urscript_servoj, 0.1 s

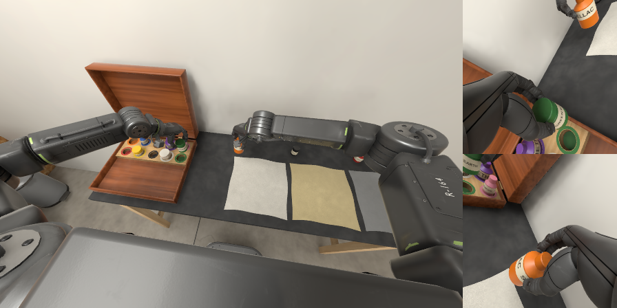R joints 80 24 -98 100 -132 55 -125, 520 33 992, 0 0 -100, 82 57 0, 34, tips 13 13 104, 20 61 106, 5 59 105, -8 35 47, -18 35 43. L joints 60 74 -77 115 66 -44 17, 485 271 993, 0 0 -100, -87 50 0, 31, tips 12 -17 104, 19 -61 105, 6 -60 105, -8 -36 47, -18 -35 43. Torso joints 820. Base. Head 8 55. Camera 125 10 1479, 56 8 -82, 14 -99 0
servoj([1.3915, 0.4125, -1.7037, 1.7451, -2.2999, 0.9640, -2.1845]) # right
rq_move(146) # right
set_thumb([0.013, 0.013, 0.104]) # right
set_index([0.020, 0.061, 0.106]) # right
set_middle([0.005, 0.059, 0.105]) # right
set_ring([-0.008, 0.035, 0.047]) # right
set_little([-0.018, 0.035, 0.043]) # right
servoj([1.0531, 1.2863, -1.3384, 2.0005, 1.1541, -0.7599, 0.2884]) # left
rq_move(156) # left
set_thumb([0.012, -0.017, 0.104]) # left
set_index([0.019, -0.061, 0.105]) # left
set_middle([0.006, -0.060, 0.105]) # left
set_ring([-0.008, -0.036, 0.047]) # left
set_little([-0.018, -0.035, 0.043]) # left
set_torso([0.820])
set_base([0.000, 0.000, 0.0000])
set_head([0.1406, 0.9612])

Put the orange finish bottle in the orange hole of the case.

servoj([1.3917, 0.4134, -1.7035, 1.7464, -2.3001, 0.9644, -2.1841]) # right
rq_move(193) # right
set_thumb([0.014, 0.032, 0.101]) # right
set_index([0.019, 0.051, 0.103]) # right
set_middle([0.005, 0.052, 0.103]) # right
set_ring([-0.008, 0.035, 0.048]) # right
set_little([-0.018, 0.034, 0.043]) # right
servoj([1.0532, 1.2865, -1.3383, 2.0015, 1.1535, -0.7605, 0.2894]) # left
rq_move(202) # left
set_thumb([0.014, -0.035, 0.099]) # left
set_index([0.018, -0.051, 0.103]) # left
set_middle([0.005, -0.052, 0.103]) # left
set_ring([-0.008, -0.036, 0.046]) # left
set_base([-0.001, 0.057, -0.0006])
